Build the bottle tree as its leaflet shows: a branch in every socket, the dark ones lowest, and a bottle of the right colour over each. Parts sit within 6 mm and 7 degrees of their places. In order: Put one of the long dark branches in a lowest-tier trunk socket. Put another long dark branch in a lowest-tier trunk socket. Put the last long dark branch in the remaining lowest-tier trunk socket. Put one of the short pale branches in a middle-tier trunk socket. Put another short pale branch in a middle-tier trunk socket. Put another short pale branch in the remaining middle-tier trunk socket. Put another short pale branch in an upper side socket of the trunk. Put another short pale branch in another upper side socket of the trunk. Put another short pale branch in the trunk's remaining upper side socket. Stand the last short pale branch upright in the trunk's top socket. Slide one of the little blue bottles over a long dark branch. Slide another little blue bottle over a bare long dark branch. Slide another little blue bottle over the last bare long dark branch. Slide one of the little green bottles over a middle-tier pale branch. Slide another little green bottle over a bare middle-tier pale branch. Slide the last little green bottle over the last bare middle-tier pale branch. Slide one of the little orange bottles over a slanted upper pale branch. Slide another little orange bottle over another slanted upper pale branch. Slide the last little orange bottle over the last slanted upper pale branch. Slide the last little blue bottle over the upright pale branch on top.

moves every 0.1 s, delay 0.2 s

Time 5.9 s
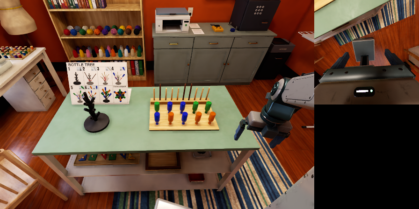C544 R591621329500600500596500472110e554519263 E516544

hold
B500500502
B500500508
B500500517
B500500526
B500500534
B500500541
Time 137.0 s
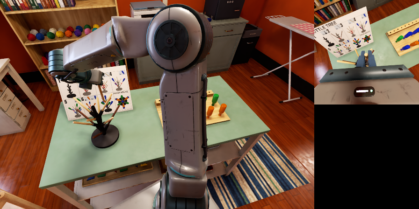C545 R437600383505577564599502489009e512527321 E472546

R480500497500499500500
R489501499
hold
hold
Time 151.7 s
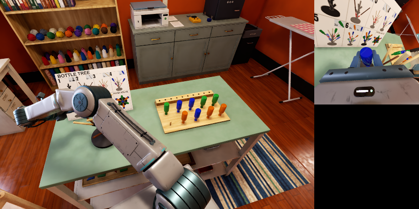C545 R396649392543555572577437502033e450585342 E472546

R503507500
hold
hold
hold
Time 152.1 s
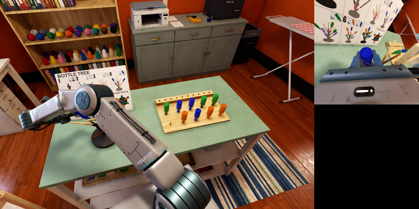C545 R399653391543555571577436502033e451585344 E472546

R499502501500500500519
hold
hold
hold
R495497500e503493500
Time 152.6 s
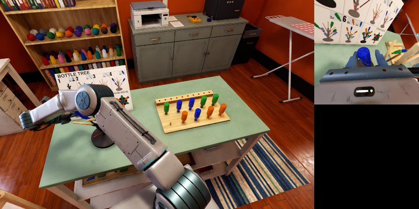C545 R399653391543555571577436502052e451585344 E472546

R490491497
R484485495
R480479493
R478473491500501500504
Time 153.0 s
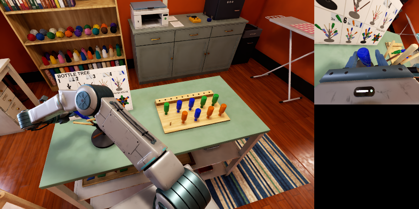C546 R398651391543555571577437502052e451585343 E472546

R479466491500502501500
R485458493501504502500
R497452497501506504500
R512452502501507505500
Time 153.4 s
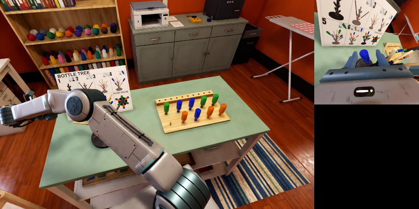C545 R389639387544555571578437501056e446584337 E472546

R526455506501509506500e527452499
R536463509501509506500e534448501
R543471511501510506500e540447499
R549480512501510506500e543450500
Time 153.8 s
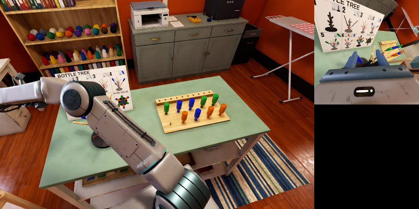C545 R394618386547558567582443492056e450573335 E472546

R552486512501510506500
R553491513501510506500
R553496513501510506500
R553501512500509506500
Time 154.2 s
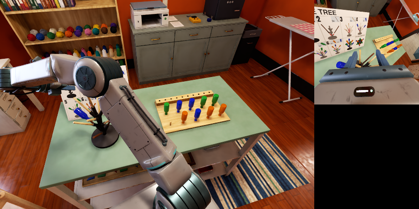C545 R415608391551561561584451479056e466555337 E472546

R553505511500509506500
R554508511501510507500
R554510510501510507500
R553512510501510506500
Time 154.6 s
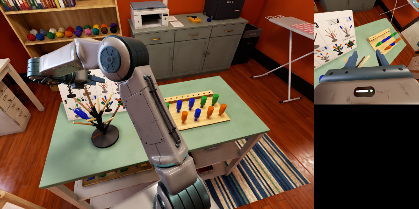C545 R438607395553564555585459467056e484544337 E472546

R552515510501510506500
R552517509501510506500
R552518508501509506500
R551520507501509506500
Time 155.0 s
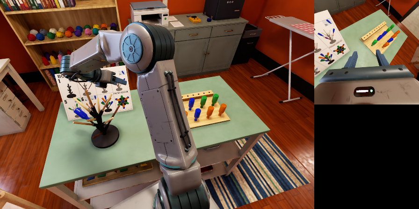C545 R461612399554569549582468453056e497537335 E472546

R551521507501510506500
R551522507501510506500
R550523507501509507500
R550524506501509507500
